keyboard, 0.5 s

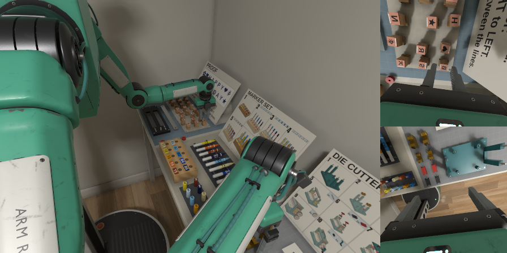R 137 474 263, 0 100 0, 34 0 -94, 110. L 89 683 1033, 0 100 1, 95 -1 32, 32. Base. Camera 740, 1 59 81, 100 -1 0

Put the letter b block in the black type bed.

L> f24 e1
